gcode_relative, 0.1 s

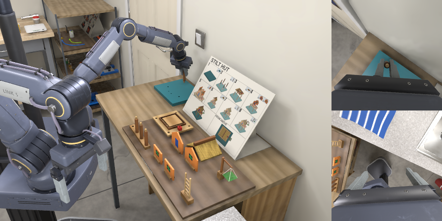R 290 -402 304, 0 0 -100, -50 -87 0, 110. L 523 657 79, 20 36 -91, 87 -48 0, 14. Base. Camera 511 -907 827, -5 84 -54, 100 6 0

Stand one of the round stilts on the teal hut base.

T2 G91 G1 X0.5 Y0.3 Z-3.0 A0.5 B-0.1 C-0.2 S0.4
